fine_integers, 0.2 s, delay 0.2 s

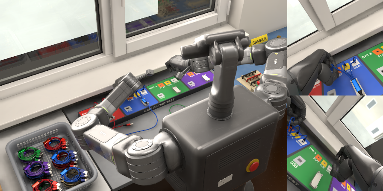R 598 -273 88, 32 -5 -95, 93 19 31, 5, tips 18 32 107, 18 62 108, 6 43 74, -10 40 66, -21 39 59. L 623 -54 53, 11 -25 -96, -99 1 -12, 0, tips 18 -39 106, 20 -51 107, 7 -44 66, -10 -40 59, -21 -40 53. Base. Camera -482 551 1160, 64 -39 -67, -52 -85 0
59796,-27266,8821,18236,21839,2397,546,1769,3213,10676,1783,6187,10799,644,4332,7414,-951,3969,6635,-2147,3945,5916,62295,-5444,5251,21072,-21615,3933,0,1826,-3889,10568,1951,-5113,10708,659,-4367,6617,-967,-4012,5887,-2123,-3974,5308,0,0,0

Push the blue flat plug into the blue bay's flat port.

59785,-27261,8814,18239,21842,2399,533,1760,3173,10674,1796,6181,10762,641,4345,7438,-959,3986,6570,-2135,3945,5921,62005,-5112,3114,21103,-21591,3834,39,1968,-5477,9601,2234,-3625,9738,660,-4468,6327,-964,-4180,5659,-2116,-4072,5162,10,-4,0
